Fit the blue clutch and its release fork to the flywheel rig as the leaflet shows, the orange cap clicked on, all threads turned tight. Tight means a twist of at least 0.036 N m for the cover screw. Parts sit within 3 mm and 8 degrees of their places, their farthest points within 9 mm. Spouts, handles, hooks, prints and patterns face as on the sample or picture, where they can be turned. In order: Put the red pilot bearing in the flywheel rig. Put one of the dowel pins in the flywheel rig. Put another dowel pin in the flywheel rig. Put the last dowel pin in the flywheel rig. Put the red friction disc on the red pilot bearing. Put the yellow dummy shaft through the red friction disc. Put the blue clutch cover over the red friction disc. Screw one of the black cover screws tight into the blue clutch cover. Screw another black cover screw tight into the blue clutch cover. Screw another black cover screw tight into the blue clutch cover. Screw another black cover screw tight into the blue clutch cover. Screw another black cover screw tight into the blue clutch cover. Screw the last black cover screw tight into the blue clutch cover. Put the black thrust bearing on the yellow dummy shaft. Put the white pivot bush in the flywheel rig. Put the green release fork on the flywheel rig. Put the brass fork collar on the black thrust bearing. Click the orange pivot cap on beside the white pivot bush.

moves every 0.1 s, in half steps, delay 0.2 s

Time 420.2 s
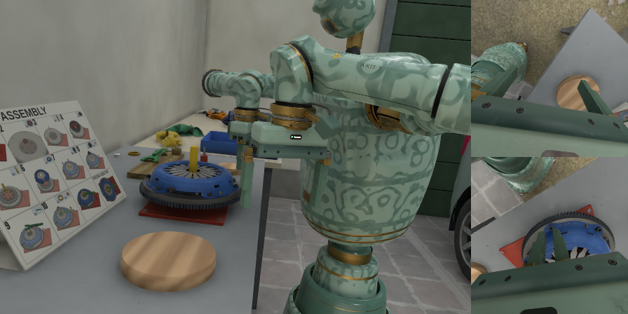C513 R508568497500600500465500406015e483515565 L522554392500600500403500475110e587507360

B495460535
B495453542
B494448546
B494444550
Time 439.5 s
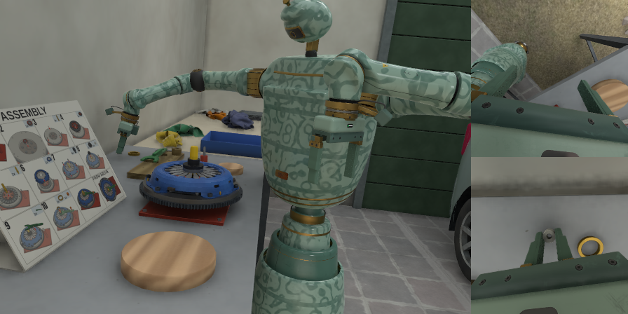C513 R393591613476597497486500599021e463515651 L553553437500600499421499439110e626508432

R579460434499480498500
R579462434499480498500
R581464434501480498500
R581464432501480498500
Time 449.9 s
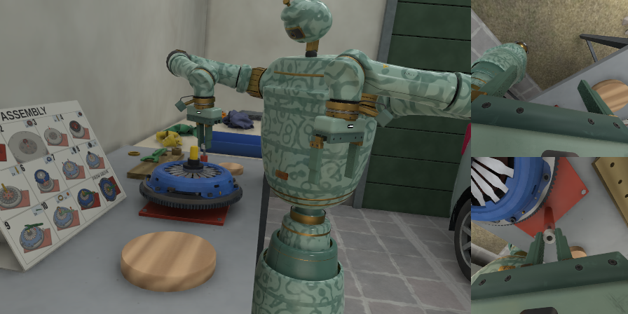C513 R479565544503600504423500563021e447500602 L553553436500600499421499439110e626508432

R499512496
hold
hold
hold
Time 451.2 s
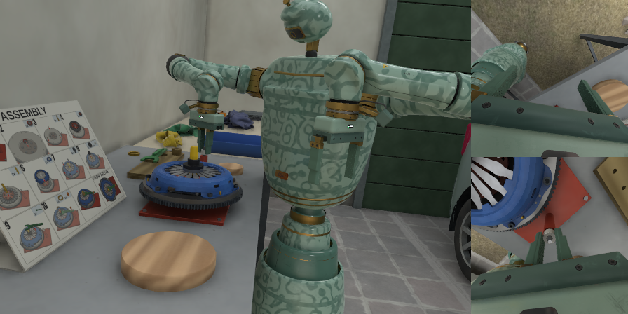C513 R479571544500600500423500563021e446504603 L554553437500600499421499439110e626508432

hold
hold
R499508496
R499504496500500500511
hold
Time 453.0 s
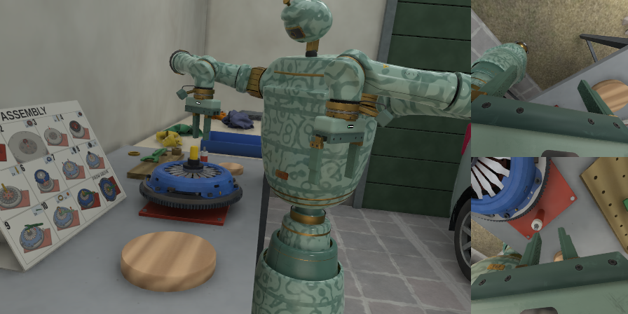C513 R472560554500600500416501554032e449501622 L553553436500600499421499439110e627508433

R435524587500480500500
R435528587502480501500
R435530587502480501500
R435530587502480501500
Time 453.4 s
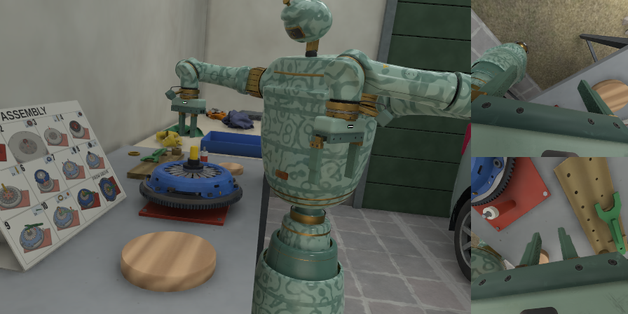C513 R458564573501600499409501541032e458508644 L553553436500600499421499439110e627508433

R434530585501482502500
R436530584501482502500
R436530584501482502500
R436532582502480501500
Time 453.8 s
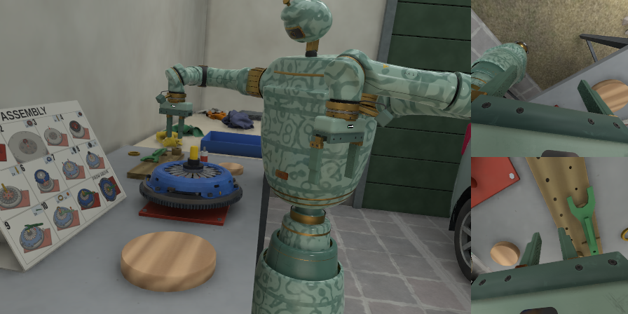C513 R445569592501600499404501528032e469512658 L553553436500600499421499439110e627508432

R442536576502480499500
R451538563500484500500
R469534538501490502500
R489530511
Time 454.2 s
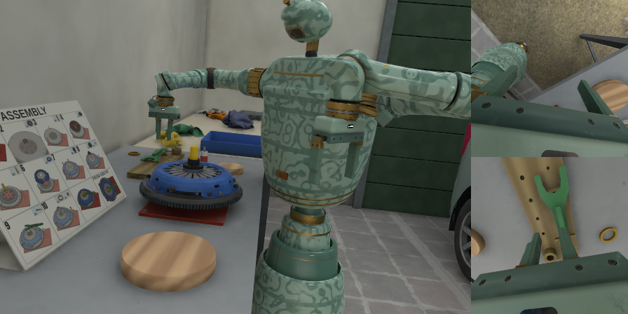C513 R433576609501600500401501514032e476513663 L553553436500600499421499439110e627508432

R498518499
hold
R501502496
hold
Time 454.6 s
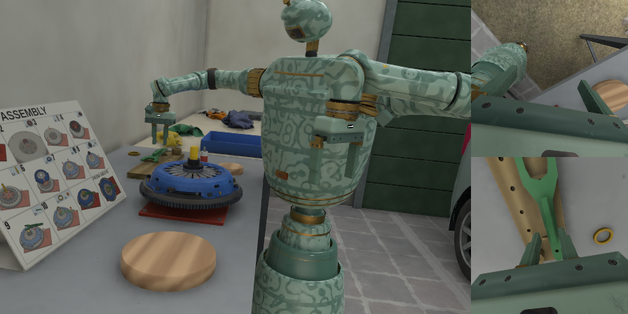C513 R430581613500600500401500511032e476513664 L553553436500600499421499439110e626508432

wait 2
R501500496
hold
R501500496
hold
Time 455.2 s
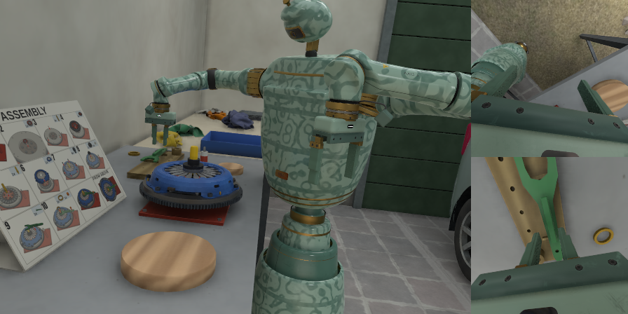C513 R431581613500600500401500511032e476513664 L553553436500600499421499439110e626508432

hold
R499508496
R497518497
R495530497
R493536498
R496532499
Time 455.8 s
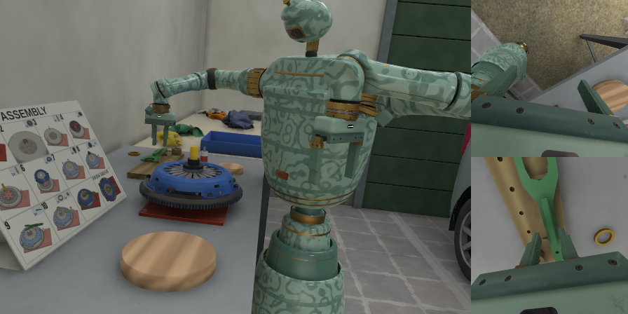C513 R430583613500600500401500511032e475513663 L553553436500600499421499439110e626508432

R499524498
R501512496
hold
R499502498
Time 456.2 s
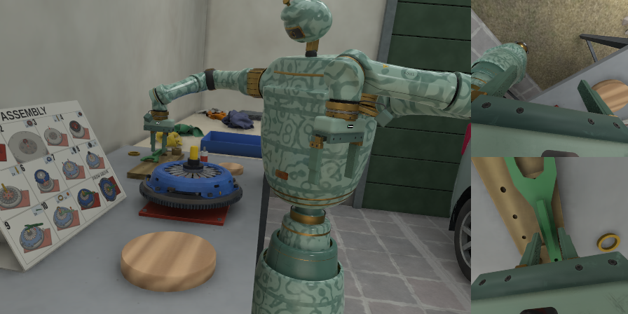C513 R430589613500600500401500511032e474514662 L553553436500600499421499439110e626508432

hold
R499502498500500500469
hold
hold
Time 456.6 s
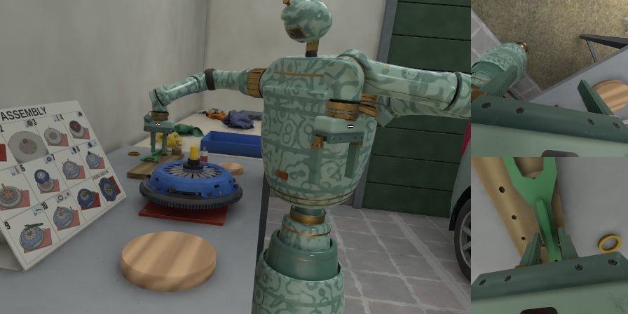C513 R430589613500600500401500511030e474514662 L553553436500600499421499439110e627508433

R501500496
R501498496
R501486496
R502470493
R509462481
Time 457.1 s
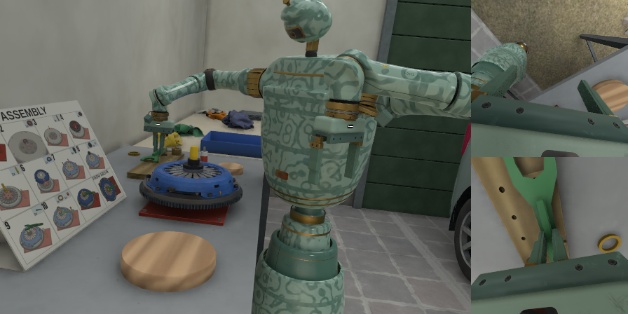C513 R430589613500600500401500511012e475514663 L553553436500600499421499439110e626508432

R518460462
R529458440
R539458423
R544460413
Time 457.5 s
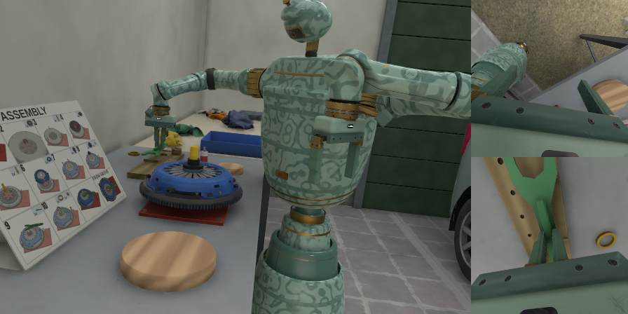C513 R432581608500600500401500511012e473513661 L553553437500600499421499439110e626508432

R547462408
R548464410e466488468
R547466408
R547466408
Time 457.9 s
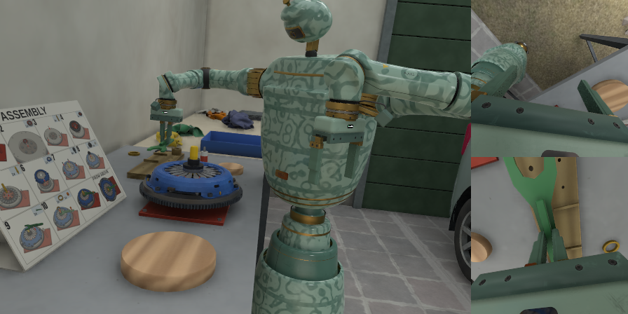C513 R441573591500600500401500511012e465512653 L553553436500600499421499439110e626508432

R549468409
R548466410
R546466410499498498500
R547466408
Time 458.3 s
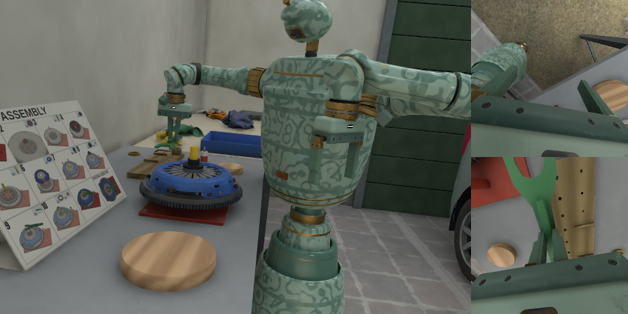C513 R451566572500600500401500511012e455507638 L553553436500600499421499439110e626508432

R547468408
R547470408500500500500
R546472410
R541482418
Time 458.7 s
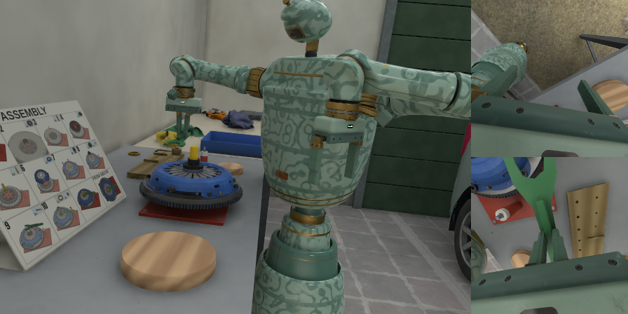C513 R461559553500600500401500510012e448501617 L553553436500600499421499439110e626508432

R536494428
R521510455
R506520484
R498518499
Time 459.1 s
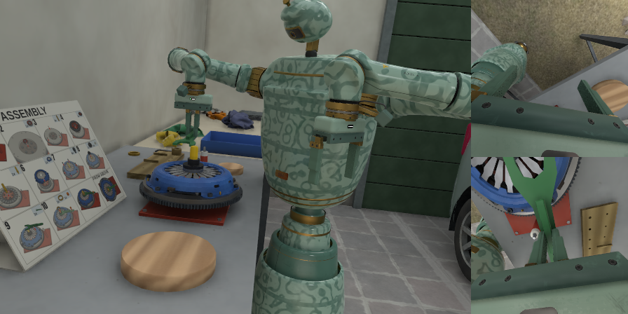C513 R469556538500600501401500510012e447497601 L553553436500600499421499439110e626508432

hold
R499500496
hold
R501500496
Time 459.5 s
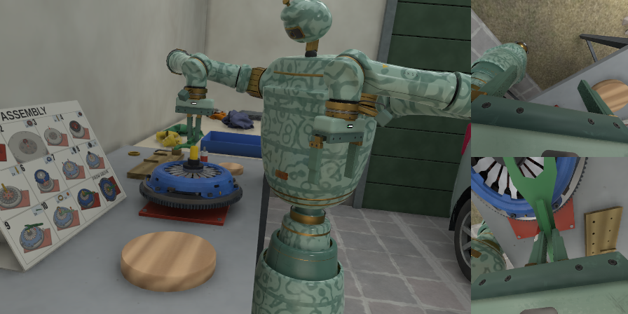C513 R469559537500600500401500510012e447499601 L553553437500600499421499439110e626508432

R507504496
R517508495502500499500
R529512492504500501500
R535514490506502500500
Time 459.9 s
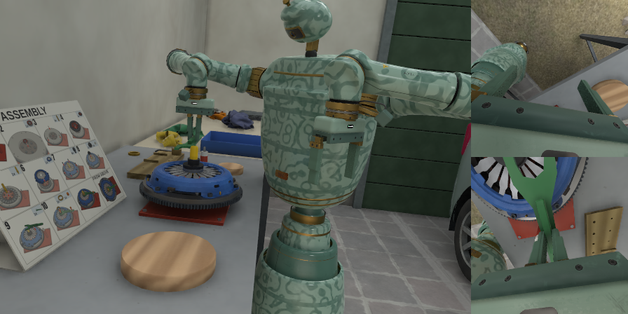C513 R471559537500600500401500510012e447499600 L553553436500600499421499439110e626508432

R530512488
R518508484502500499500
R507504481
R500504477
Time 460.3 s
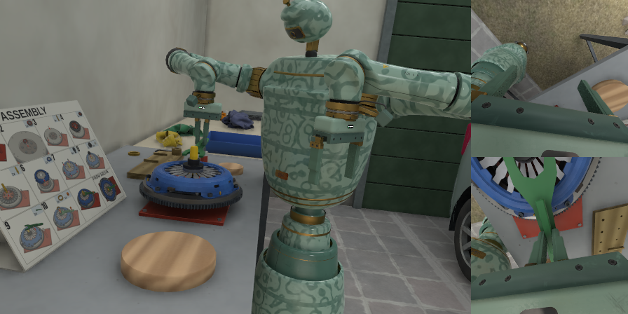C513 R477562536500600504401500511012e447498594 L553553436500600499421499439110e626508432

R498502471
R497500468
R495500468
R497500474
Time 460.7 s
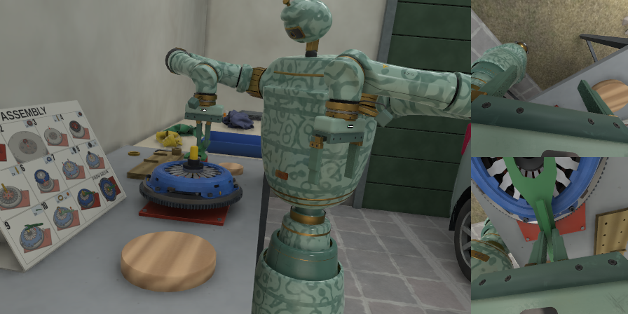C513 R477562531500600504401500511012e448499589 L553553436500600499421499439110e626508432

R498500484
hold
hold
hold
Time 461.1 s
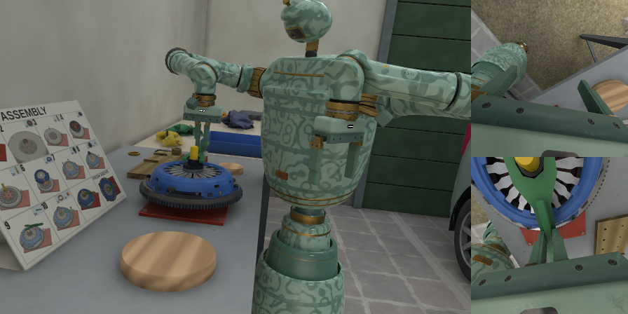C513 R477562527500600504401500511012e448499587 L553553436500600499421499439110e626508432

hold
hold
R499502498
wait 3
R499504496499500498500
R499508496
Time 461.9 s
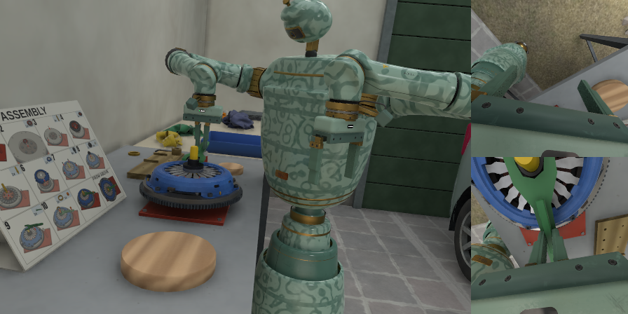C513 R477563528500600504401500511012e448499587 L553553436500600499421499439110e626508432

R499512496498500499500
R499514496496500501500
R499516498496500501500
R499516496494500502500
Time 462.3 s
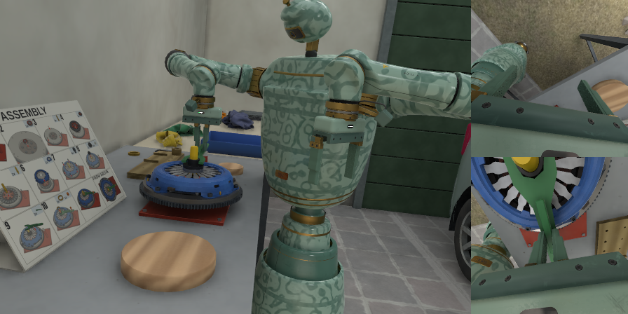C513 R477565528501600502401500511012e448501588 L553553436500600499421499439110e626508432

R499510496
hold
hold
R499504496502500499512
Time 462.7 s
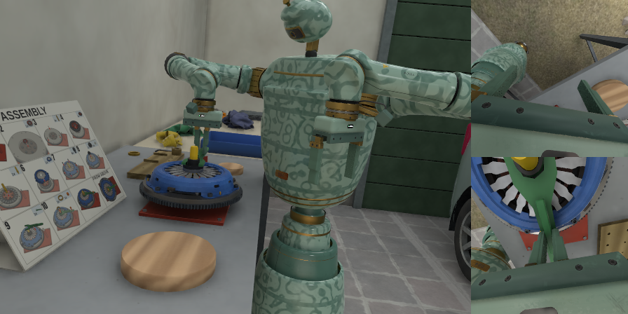C513 R477567528500600499401500511012e447503589 L553553436500600499421499439110e626508432

hold
hold
hold
R499500498
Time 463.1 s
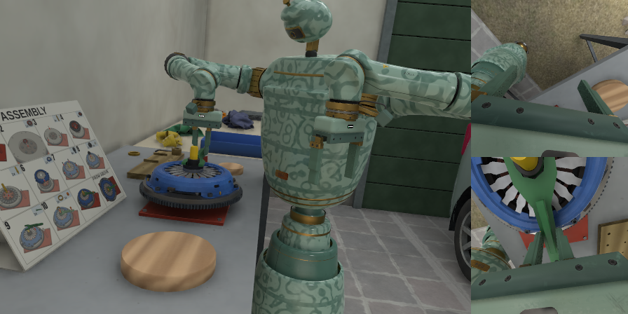C513 R477567528500600500401500511024e447503589 L553553436500600499421499439110e626508432

R499488496
R498472499
R489464511
R473464530502500499540
R455478556502500499540
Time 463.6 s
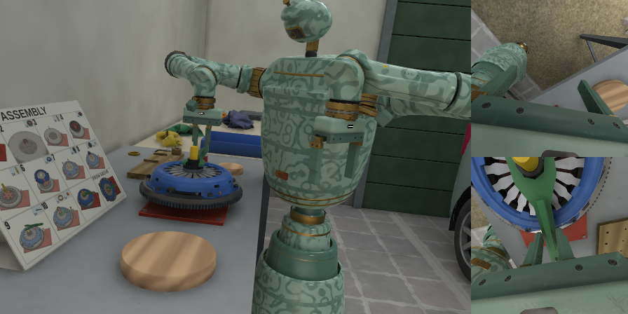C513 R476563528500600500401500511024e448499591 L553553436500600499421499439110e626508432

R442496574500500500534
R434512585
R433520587
R432524585
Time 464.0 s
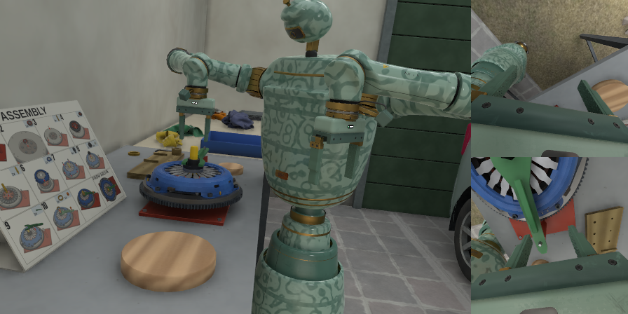C513 R467559541500600499401500511066e447500610 L553553436500600499421499439110e626508432

R434526585
R434528585
R432528585
R432528585
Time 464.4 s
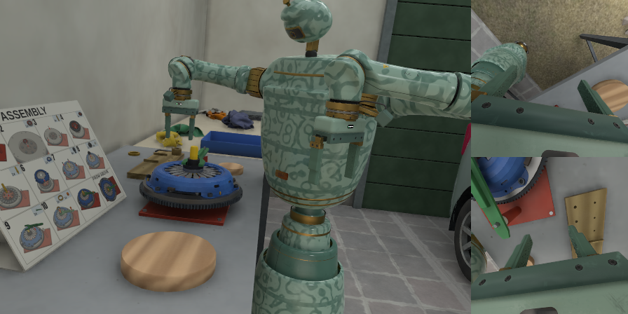C513 R453564560500600499401501511066e452506631 L553553436500600499421499439110e627508432

R432528585
R434528585
R434528585
R432528585
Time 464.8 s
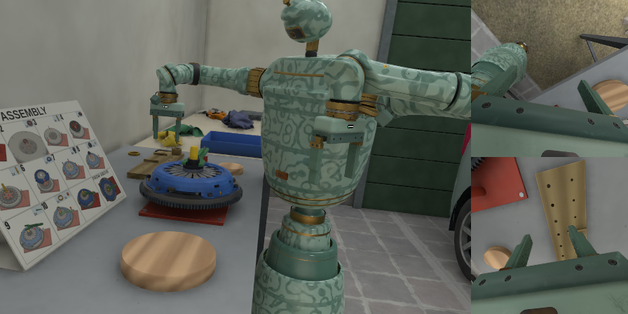C513 R439569579501600500401501511066e460511646 L553553436500600499421499439110e627508432

R434526585
R434526585500500500500
R434528585
R434528583
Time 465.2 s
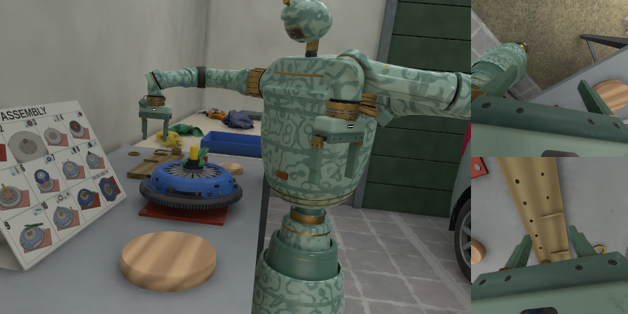C513 R426575598501600500401501511066e466513655 L553553436500600499421499439110e627508432

R432528585
R432530585501500502500
R435530580
R439534573
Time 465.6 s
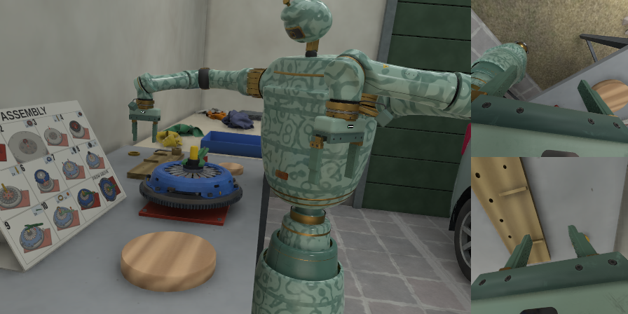C513 R412580617501600500401501510066e468513657 L553553436500600499421499439110e627508432

R447536563
R468534536
R489530511
R497518497
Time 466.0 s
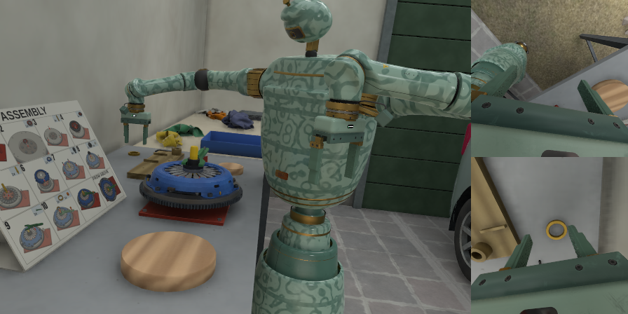C513 R401587633501600500401501510066e466515654 L553553436500600499421499439110e627508432

R498508494
hold
hold
hold
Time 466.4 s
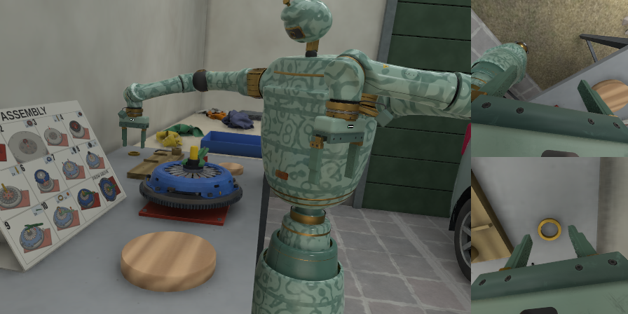C513 R400590634500600500401500510066e465516654 L553553436500600499421499439110e626508432

hold
R503500495
R505500495
R503500495
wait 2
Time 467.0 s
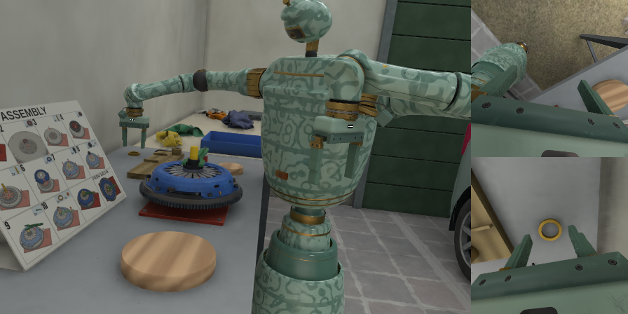C513 R401590633500600500401500510066e466516654 L553553436500600499421499439110e626508432

R501508498
R502516499
R501528502500498500500
R501536502
R500532500
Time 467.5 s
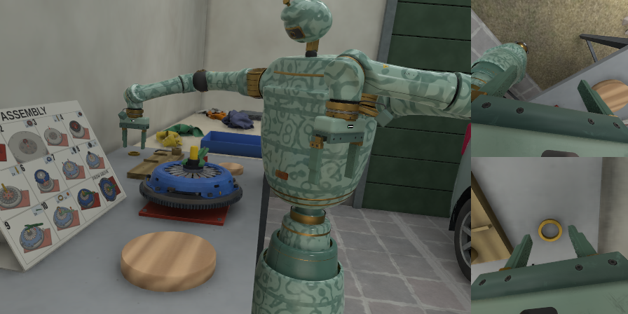C513 R401592634500600500401500510066e465516653 L553553436500600499421499439110e626508432

R502522499
R501510498
hold
hold
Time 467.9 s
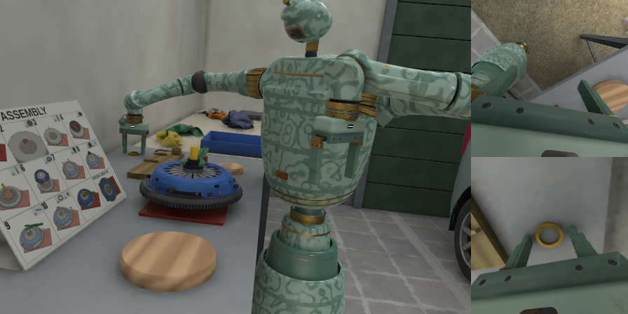C513 R401598634500600500400500509066e465517653 L553553436500600499421499439110e626508432

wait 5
R501500498500500500460
R501500498500500500460
R501500498500500500460
R501502496500500500490
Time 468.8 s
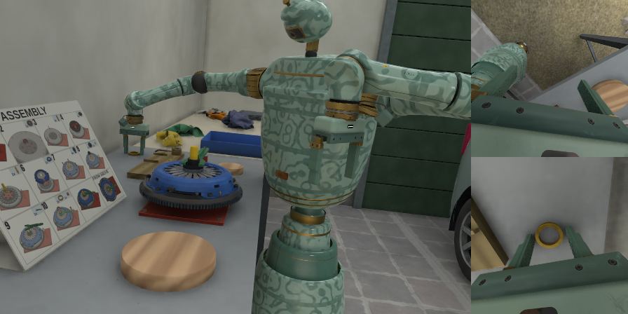C513 R401598635500600500400500509046e465517653 L553553436500600499421499439110e626508432

R501498496500500500490
R501494496500500500490
R504486491
R511478480
R522468461
